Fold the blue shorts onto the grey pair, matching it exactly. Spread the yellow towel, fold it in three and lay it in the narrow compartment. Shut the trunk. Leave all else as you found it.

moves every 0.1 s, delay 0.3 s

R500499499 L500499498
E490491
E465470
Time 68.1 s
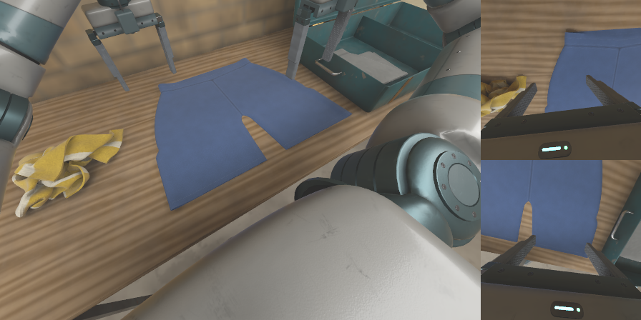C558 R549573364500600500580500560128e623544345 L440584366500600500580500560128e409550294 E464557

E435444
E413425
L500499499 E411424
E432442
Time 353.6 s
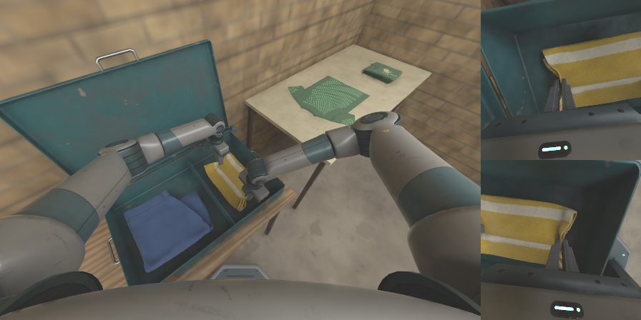C555 R514700335491599511560514421008e593592328 L478700382500600499560499420006e422610321 E500554

hold
hold
hold
R501500498498500498500 L499500500501500500505
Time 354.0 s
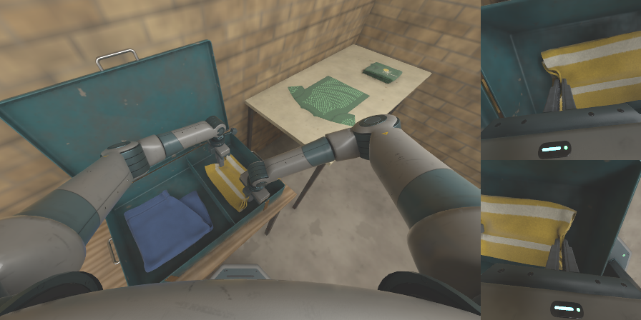C555 R514702334491599511560514421008e594593328 L479702381500600500560500420006e423611321 E500554

R502499496496500497506 L498500501501500500509
R502499496495500496500 L497499502
R502499496495500496508 L497498502500500500507
R502499496495500496500 L497498503
R503498496495501496506e492494504 L497498502500500500508
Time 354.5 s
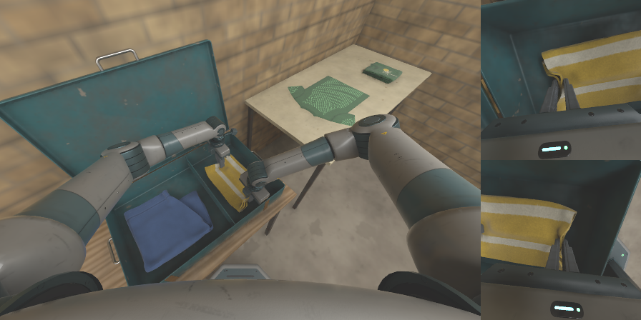C555 R514702334493599510560512421013e593593328 L478702382500600500560500420015e423611321 E500554

R503498496495500496500e491494504 L497498503
R503498496496500497500e491495504 L497498503
R503499496496500497500 L496498504
R504498495 L496497504
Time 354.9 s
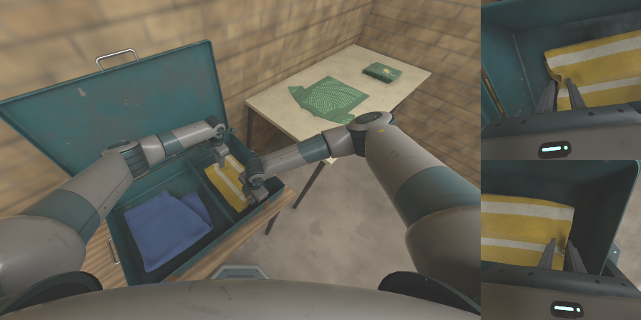C555 R515702333497600504560505420027e590591330 L477702383500600500560500420030e423610321 E500554

R504497494498500498500 L496497505
R504497493 L495497506
R504497493499500499500 L495497506
R504496494498500499500 L495496506
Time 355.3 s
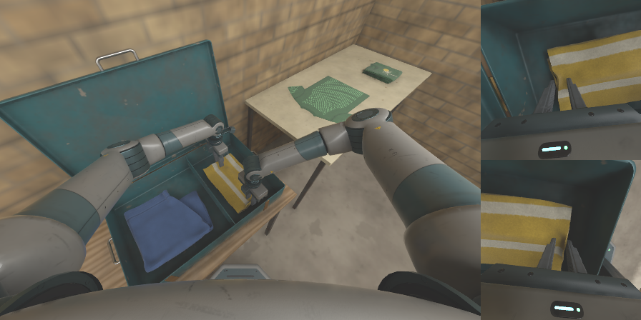C555 R516702332501600499560499420027e588590331 L476702384500600500560500420030e423610321 E500554

R503492495 L496492504
R502487497 L497487502
R501483498 L498483501
R501480498500500500504 L499480500
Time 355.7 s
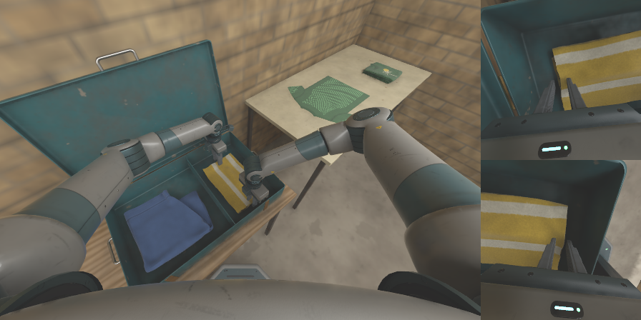C555 R518701329502600497560496420027e589589331 L474701387500600500560500420030e423609322 E500554

R500479498501500500500 L501478499
R500477499 L502476497
R500473500502500501500 L503472495e494487505
R500470499 L503469493e492485506
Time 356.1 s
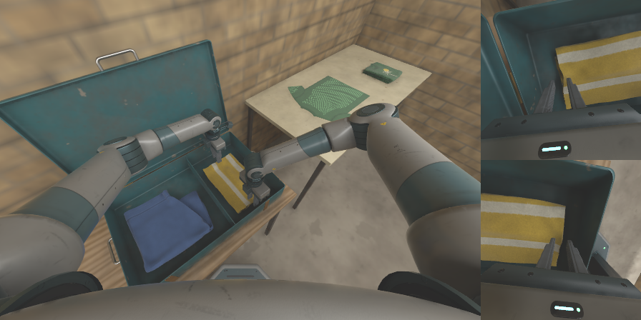C555 R518696329502600497560496420031e590586331 L474697387500600500560500420030e422607323 E500554

R500466500502500502500 L504465492
R500465499 L505464490
R502465500 L505465488
R503466501 L506466487
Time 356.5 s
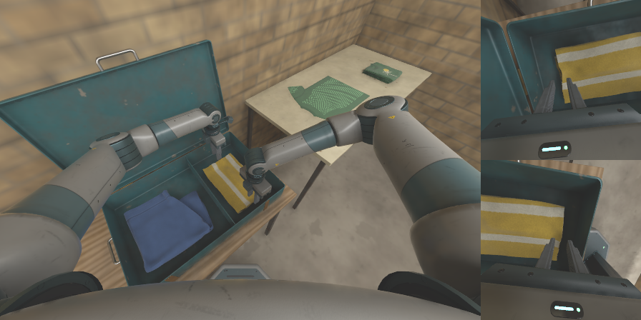C555 R518688329502600499560498420031e592581332 L474688386500600501560500420030e418603324 E500554

R503469502 L506470486
R503474502e504480502 L505475487
R503483501 L503484491
hold
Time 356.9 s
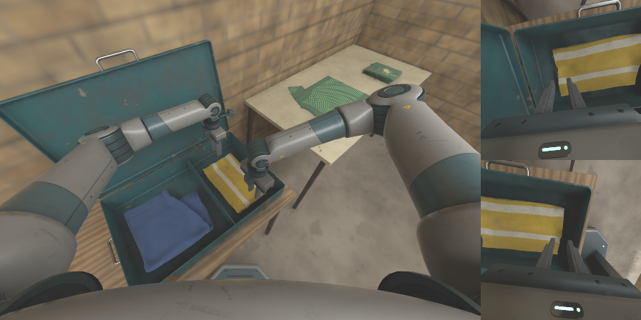C555 R518677330500600500560500420031e595574333 L476676383500600501560501420030e414599325 E500554

hold
R500499499 L500498499
hold
hold
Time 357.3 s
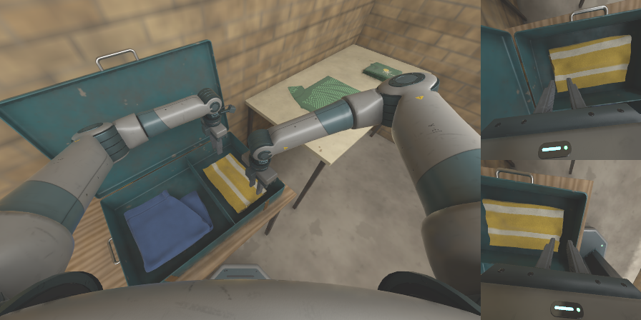C555 R519670330500600500560500420031e597568334 L477670380500600501560500420030e412597325 E500554

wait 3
R499499498
hold
hold
R500500499
hold
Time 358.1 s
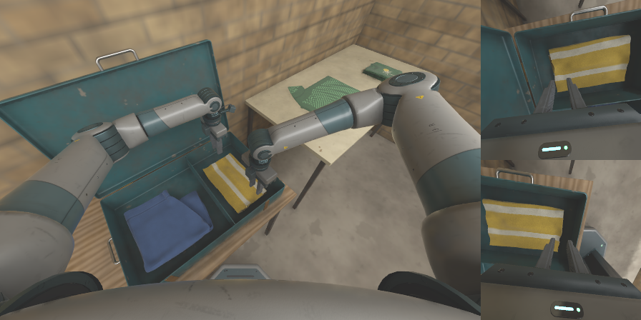C555 R519670330500600500560499420031e597568333 L477670380500600500560500420030e412597325 E500554

hold
B496500502
B486500507
B472500514
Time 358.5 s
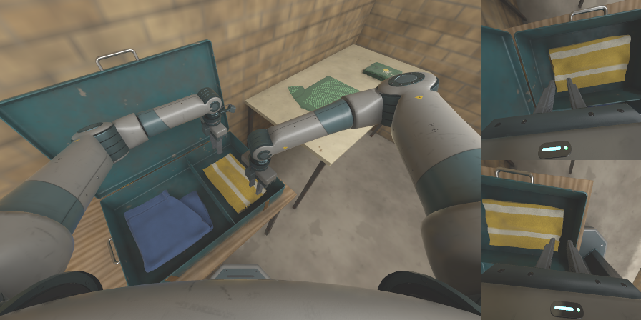C555 R519670330500600500560499420031e596568334 L477670380500600500560500420030e412597325 E500554

B458500521
B447500527
B440500530
B438499531
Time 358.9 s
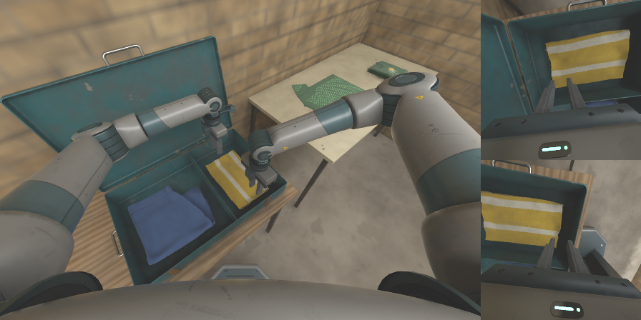C555 R519670329500600499561499420031e597568332 L477670379500600500560500420030e412596325 E500554

B442499530
B449499526
B460500520
B474500514
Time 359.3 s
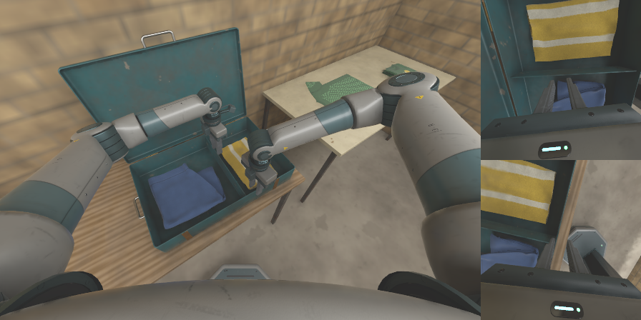C554 R519670330501600500561500420031e598568337 L478669380500600501560500420030e414597330 E500554

B489500507
L501501502
hold
R501499499
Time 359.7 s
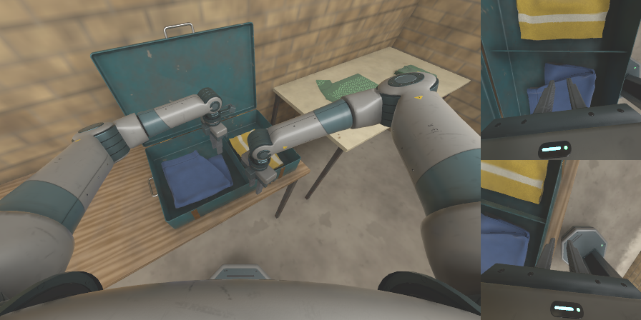C554 R519670332501600500560500420031e597569336 L478670382500600501560500420030e413597328 E500554

hold
hold
hold
hold
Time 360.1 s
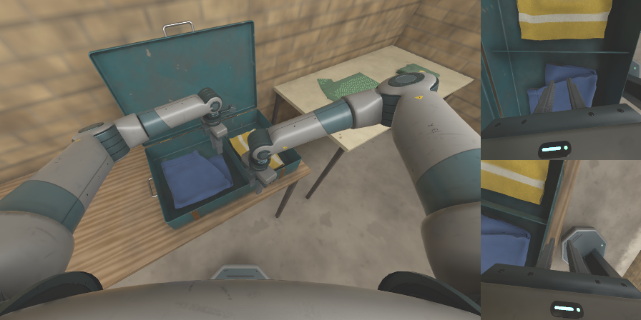C555 R519670330500600499560499420031e596568332 L478670380500600500560500420030e412597324 E500554

hold
hold
hold
hold
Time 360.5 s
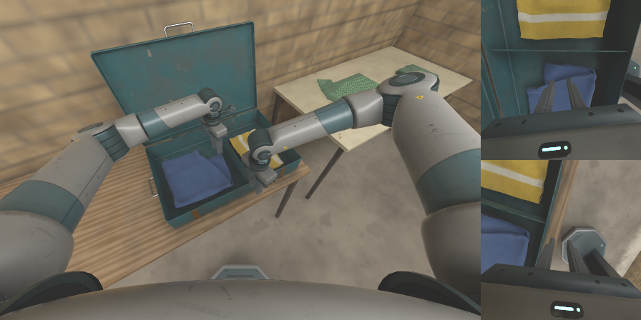C555 R519670330500600500560499420031e596568334 L478670380500600500560500420030e412597325 E500554

hold
R503499498 L499493500501500500500
R506498498500501500500 L499488501502500501500
R509497496 L498481502
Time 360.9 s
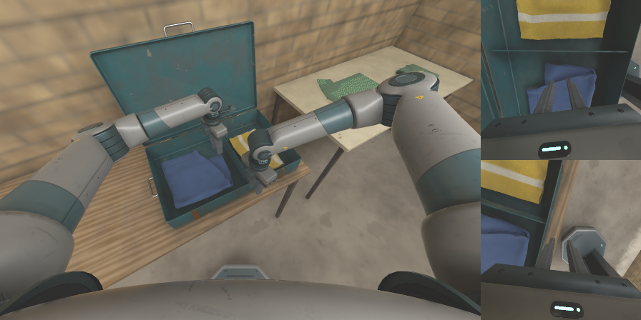C555 R519670330500600500560499420031e596568334 L478670380500600500560500420030e412597325 E500554

R511497495500502500500 L498477502503501502500
R513497494 L497473503503501502500
R514496494500502500500 L497469504504501503505
R515496494500502500500 L495466506504501503500
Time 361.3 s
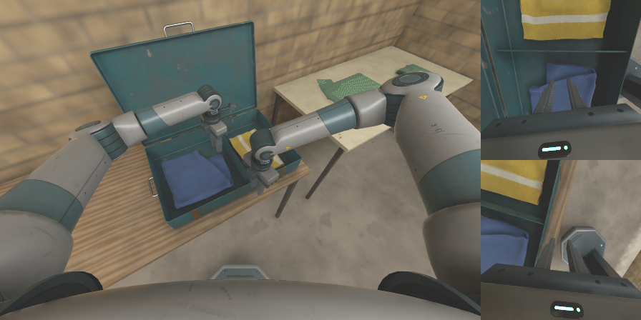C555 R521669330500600500560499420031e598568333 L477666381499600502560502420030e412595325 E500554

R517495493500502500504 L495463506505501503500
R519495492500503500500 L494460508505501504497
R521495492 L494457508506501504500
R522495492500503500500 L493454509506501504500
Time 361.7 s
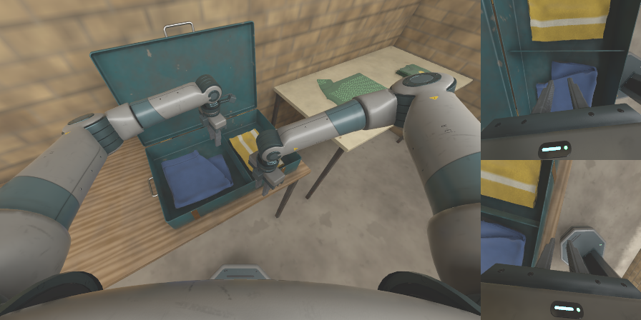C555 R526668328500600500558500418031e604567331 L476654383496600507559508420035e410589327 E500554

R523494491500503500500 L492452510506501504500
R524494491500503500500 L491450511506501504500e498469507
R525494490500504500500 L491448512507502505503
R526494490500504500500e524492487 L490446514508502505500
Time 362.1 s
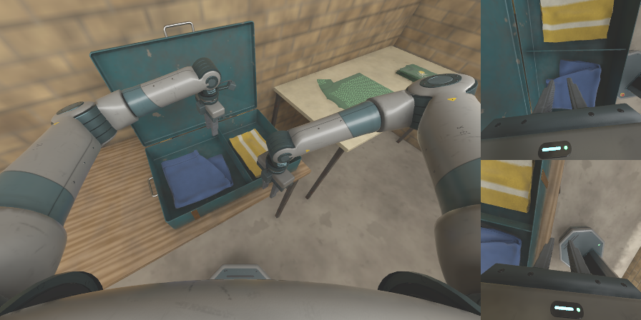C555 R533667326500600500555500417035e610566329 L474642386492599514558516420032e409584329 E500554

R527493490500504500500 L490444515508502506504
R527493490500503500500 L489440516509502506500
R528493489500504499500 L490437518510502507500e502453505
R528493489500504499500 L491434520511502507500e503448505
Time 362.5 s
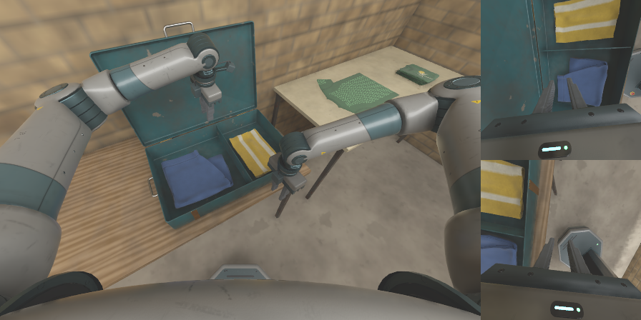C555 R541665323500600500552500414035e618565324 L471625391487597522555525420032e408573331 E500554

R528493489500504499504 L491432522511502507500e505448503
R528493489500504500500 L491433523511502507500
R528493490500504500500 L491434525511502507500
R528493490500504500500 L491439527511502507505
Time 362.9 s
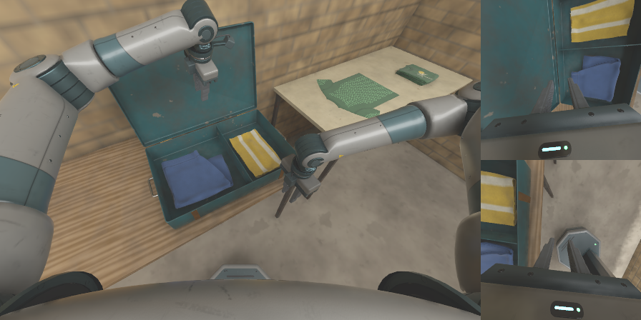C555 R552663319500600500547500412039e629562317 L467601398480592535550540423036e408555333 E500554

R527494490500503500500 L491444528511502507503
R527493490500503500500 L489453529511502507500
R526493490500503500500 L489460529511502506500
R525493490500504499500e522492477 L488469530510502506500
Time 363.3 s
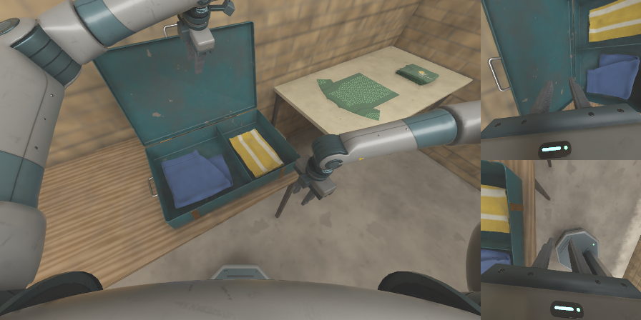C555 R561661316500600500544500410039e639560309 L464580408474585546544553428040e411542333 E500554

R523494490 L487476531509502505500
R522494491500503499500 L485482533508502505500
R521495491500503500500 L483486535508502504500
R520495492500503500500 L483488535507502504500e508496502
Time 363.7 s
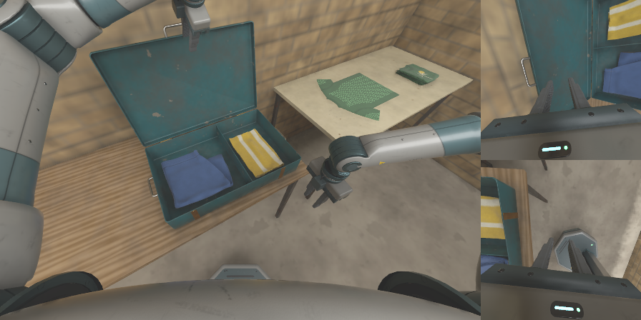C555 R569659314500600500540500409039e645559302 L461570417470578555539563433039e412538333 E500554

R519495493500503500500 L483489535506501504500e509497501
R517495493 L483491534506501503500e511498503
R515495493500502500504 L484493533506501503500
R513496494500502500500 L484495530505501503500
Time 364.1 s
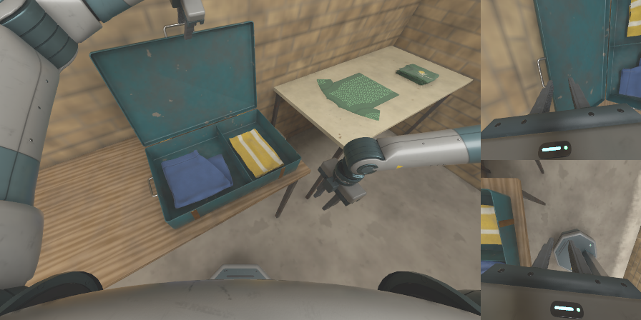C555 R576657311500600500537500407039e652557294 L456565429467572561535569437039e414536333 E500554

R511496495500502499497 L486496527505501502500
R510497496500502499500 L488497523504501502500
R508497496 L490498519
L493498511502501501500
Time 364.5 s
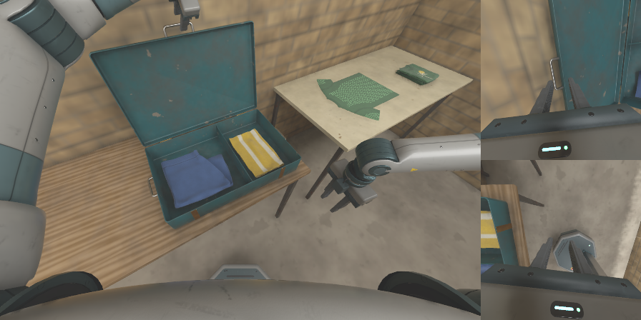C555 R581656310499600500535500406041e656556286 L451563440465567565531574441039e417535334 E500554

L495498505
R500499498
hold
hold
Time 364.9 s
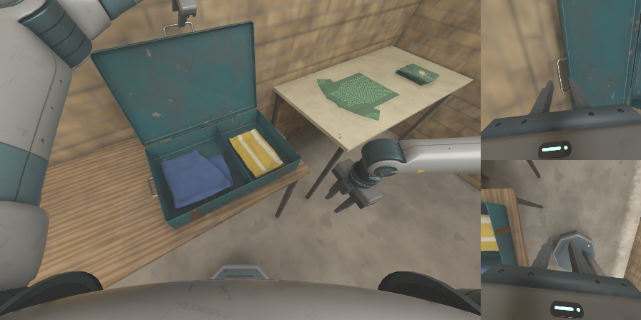C555 R584655309500600500534500406040e658556283 L448563447465565567530576442039e420536335 E500554

hold
hold
hold
R498499499 L498499497
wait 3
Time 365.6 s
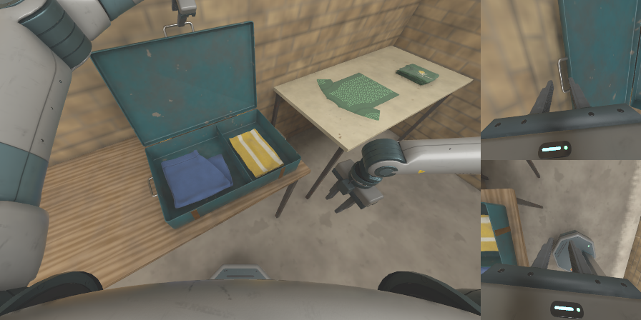C555 R584656308500600500534500406040e658556282 L448562447465564568529576443039e420536335 E500554

hold
L497500500500500500503
L496502502500500500495
L495503504
L494505506499499499493
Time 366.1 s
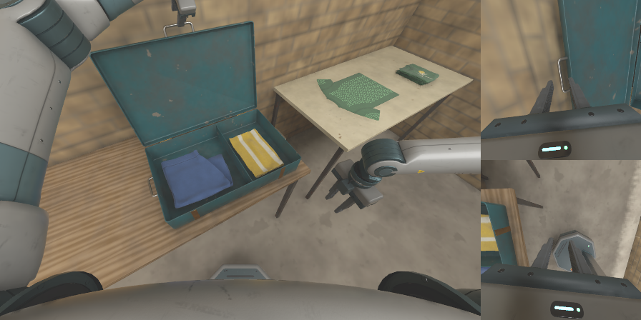C555 R584655309500600500534500406040e658556283 L448562447465564568530576443041e420536335 E500554

L494506508
L493507509499499499495
L493508510499500499500
L492509510499500499500
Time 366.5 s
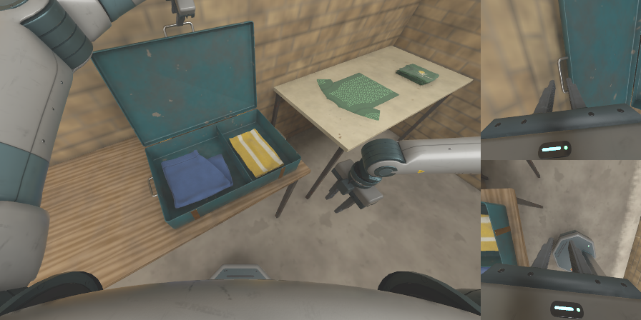C555 R584655309500600500534500406040e658556283 L446564449465565567530576442030e421537335 E500554

L491509510
L491510510
L493509510
L493509509
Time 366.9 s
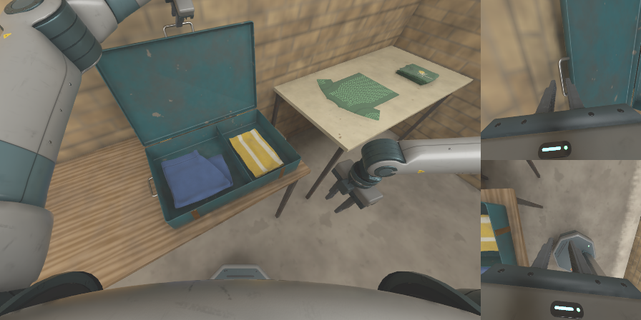C555 R584656308500600500534500406040e658556283 L444567453465567566531575441025e424538336 E500554

L494508508500500500500
L494508507500500500503
L495507505
L496505503500500500496
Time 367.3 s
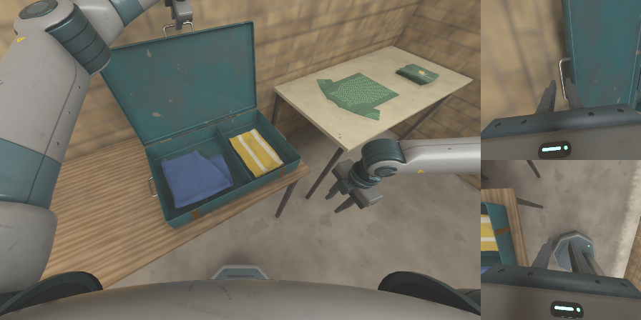C555 R584655308500600500534500406040e658556283 L442570456465567566531574441025e427540337 E500554

L497503501
hold
hold
hold
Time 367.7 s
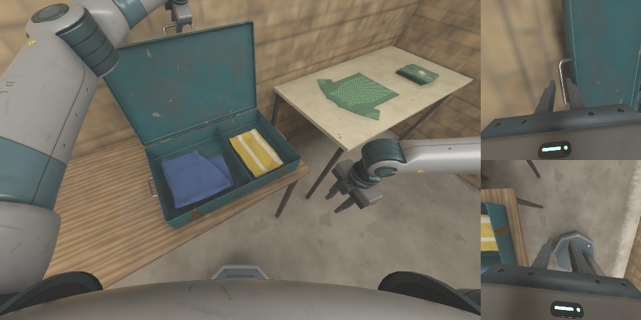C555 R584655308500600500534500406040e658556283 L441573459465567566531574441026e429541337 E500554

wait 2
L499499497501500500496
L499500496
L499500496501500500496
hold
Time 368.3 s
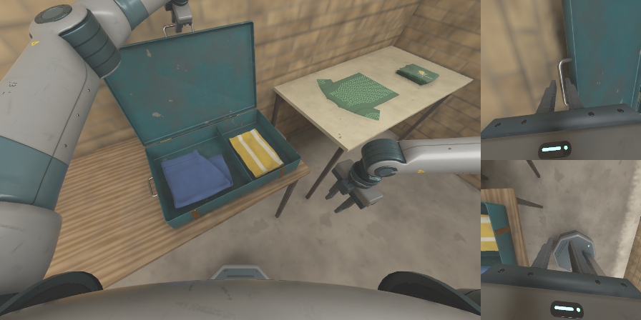C555 R584655308500600500534500406040e658556283 L441573459465567565531574441023e430541337 E500554

L499499498500500500496
hold
L499497499500500499497
hold
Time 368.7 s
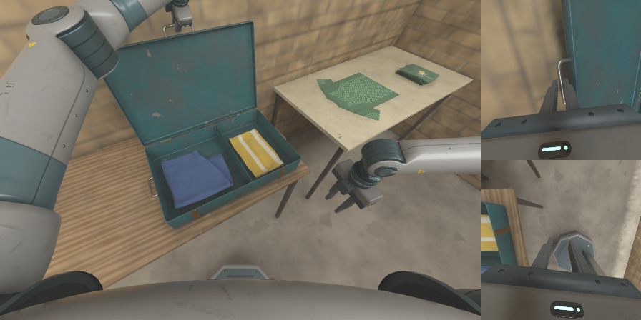C555 R584655308500600500534500406040e658556283 L441574459465566566531575441012e428542337 E500554

L498497499500500499497
L498496499501500500500
hold
hold
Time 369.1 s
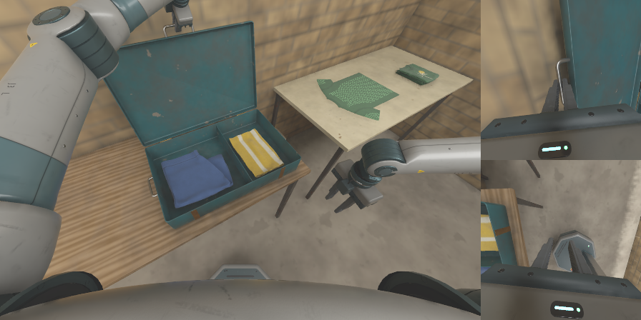C555 R584655309500600500534500406040e658556283 L441574459465567566531574441010e429542337 E500554

R499499499
L500495496501499499500
L502493492
L506491485
L510489478500499498500
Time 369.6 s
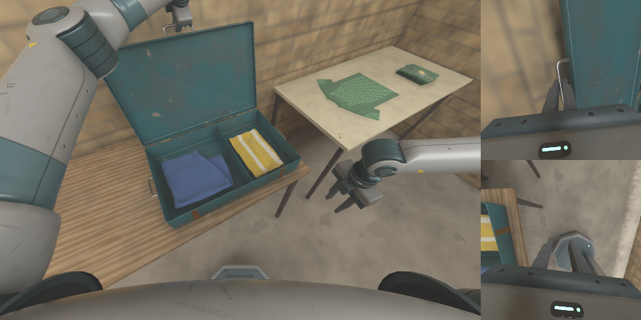C555 R584655309500600500534500406040e658556283 L441574458465567566531574441010e428542337 E500554

L513488473499499498500e489493496
L514488469e489491497
L516489466499499498500
L518486463499499497500
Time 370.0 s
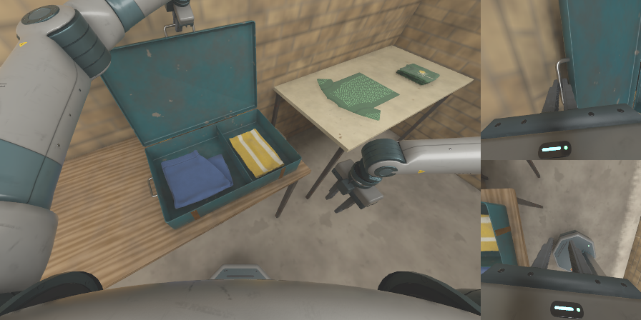C555 R584655308500600500534500406040e659556282 L443573454465567565531574440010e425541336 E500554

L520487460498499497500
L521489458498500497500
L522490456498500497500
L524492453498500497500
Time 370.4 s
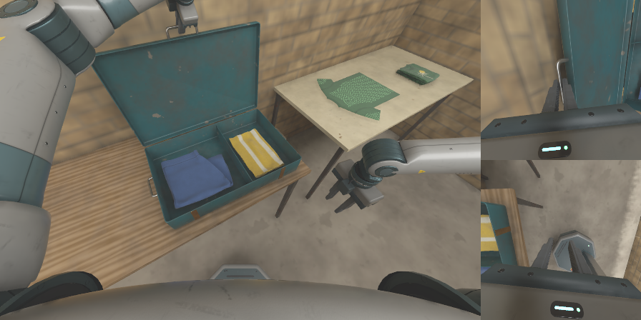C555 R584655308500600500534500406040e659556282 L449571443466570563532572438010e420539335 E500554

L525494452498499497500
L525496451498499497500
L526498451498499497500e497501499
L526501451498500497500e499500500
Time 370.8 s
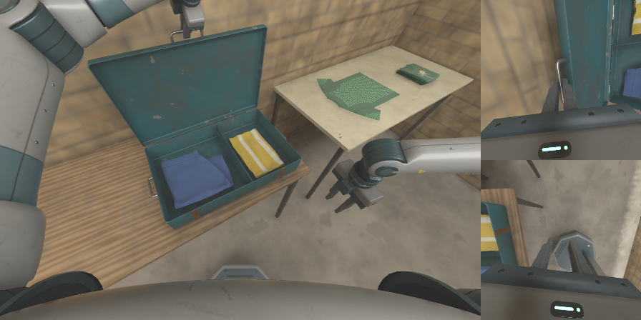C555 R584655308500600500534500406040e659556282 L456570429467572561534569436010e415538333 E500554

L526503452498500497500e499503500
L525505453498500497500e502496500
L525507454498499497500e502486498
L524509456497499497500e503476496
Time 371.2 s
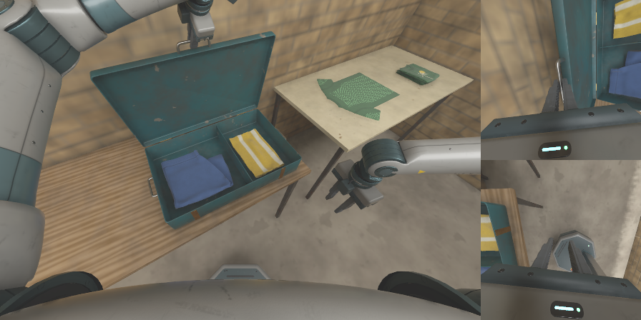C555 R584656308500600500534500406040e659556282 L465573414468575558535566434010e414538333 E500554

L523511458497500497500e505473496
L522512460497500497500e507482498
L521512463e507487499
L519512466498500497500e509490500
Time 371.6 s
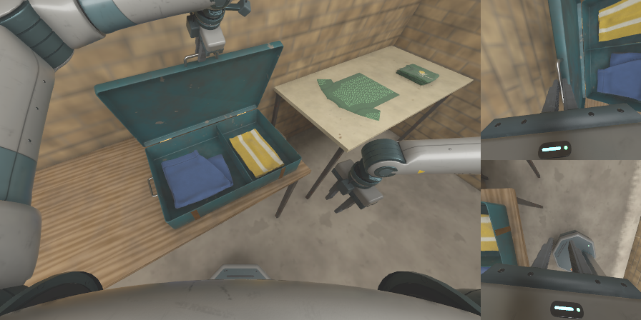C555 R584655308500600500534500406040e659556282 L472577400470577556536564432009e413535332 E500554

L518512469498499498500e509490500
L516512472498499498500e509494501
L515511475498500498500e508500502
L513509480e506504503
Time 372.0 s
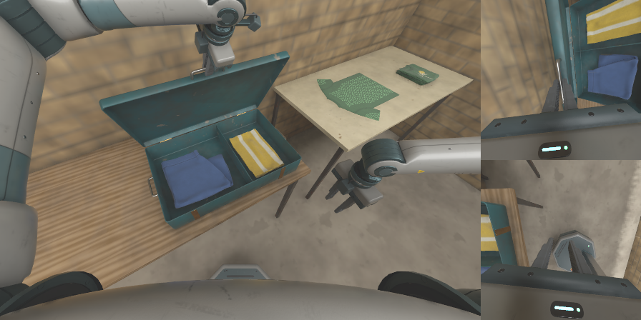C555 R584656309500600500534500406040e659556283 L479583388471579554538561430010e416528332 E500554

L510506485499500498500e505505503
L507502490e503504502
Le502503501
L503498497
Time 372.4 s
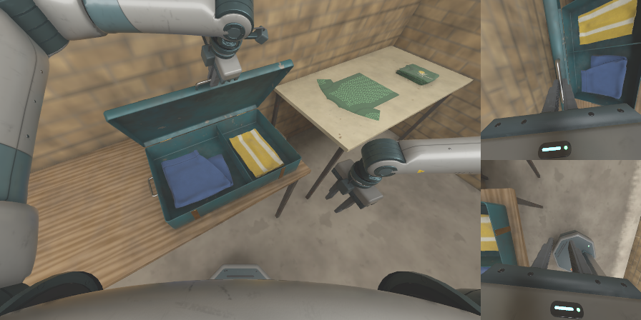C555 R584656309500600500534500406040e659556283 L482587381472581552538559429010e418528333 E500554

hold
hold
L505500495499500498500
L508504491e504503502
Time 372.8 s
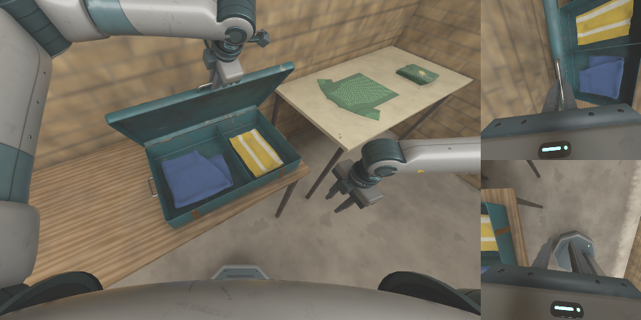C555 R584655309500600500534500406040e659556283 L483587380472581552538559429010e418529333 E500554

L511508486499500498500e505497501
L512511483499501498500e508492500
L513514480498500498500e510495501
L515517478498500498500e509502503
L515519477498500498500e510507504
